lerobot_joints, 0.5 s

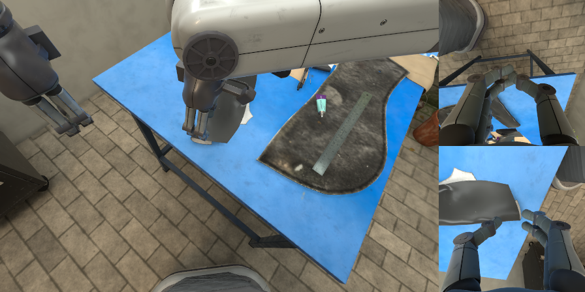R joints 137 29 -98 120 106 -82 -63, 557 -21 69, 1 1 -100, -89 46 -1, 33, tips 0 -26 145, 12 25 147, -12 25 147. L joints 133 57 -81 133 112 -99 -66, 524 187 142, 1 -1 -100, 82 57 0, 0, tips 0 2 142, 12 -5 145, -12 -1 145. Torso joints 41. Camera 322 -8 410, 45 -9 -89, -10 -99 5
{"right_j1.pos": 136.8, "right_j2.pos": 28.5, "right_j3.pos": -98.1, "right_j4.pos": 120.1, "right_j5.pos": 105.7, "right_j6.pos": -82.3, "right_j7.pos": -63.3, "right_grip.pos": 26, "right_thumb_x.pos": 0.0, "right_thumb_y.pos": -25.6, "right_thumb_z.pos": 145.3, "right_index_x.pos": 11.5, "right_index_y.pos": 24.6, "right_index_z.pos": 146.8, "right_middle_x.pos": -11.5, "right_middle_y.pos": 24.5, "right_middle_z.pos": 146.5, "left_j1.pos": 133.3, "left_j2.pos": 57.3, "left_j3.pos": -81.3, "left_j4.pos": 133.5, "left_j5.pos": 112.2, "left_j6.pos": -99.3, "left_j7.pos": -66.4, "left_grip.pos": 0, "left_thumb_x.pos": 0.0, "left_thumb_y.pos": 2.5, "left_thumb_z.pos": 142.5, "left_index_x.pos": 11.5, "left_index_y.pos": -5.3, "left_index_z.pos": 145.4, "left_middle_x.pos": -11.5, "left_middle_y.pos": -1.1, "left_middle_z.pos": 145.2, "t1.pos": 40.5}

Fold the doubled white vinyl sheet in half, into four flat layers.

{"right_j1.pos": 136.3, "right_j2.pos": 28.2, "right_j3.pos": -98.6, "right_j4.pos": 120.2, "right_j5.pos": 105.3, "right_j6.pos": -82.3, "right_j7.pos": -62.8, "right_grip.pos": 26, "right_thumb_x.pos": 0.0, "right_thumb_y.pos": -25.6, "right_thumb_z.pos": 145.6, "right_index_x.pos": 11.5, "right_index_y.pos": 24.6, "right_index_z.pos": 146.8, "right_middle_x.pos": -11.5, "right_middle_y.pos": 24.4, "right_middle_z.pos": 146.6, "left_j1.pos": 133.3, "left_j2.pos": 57.1, "left_j3.pos": -81.3, "left_j4.pos": 133.4, "left_j5.pos": 112.3, "left_j6.pos": -99.5, "left_j7.pos": -66.3, "left_grip.pos": 0, "left_thumb_x.pos": 0.0, "left_thumb_y.pos": 6.7, "left_thumb_z.pos": 142.6, "left_index_x.pos": 11.5, "left_index_y.pos": -6.8, "left_index_z.pos": 146.0, "left_middle_x.pos": -11.5, "left_middle_y.pos": -5.6, "left_middle_z.pos": 146.6, "t1.pos": 40.1}
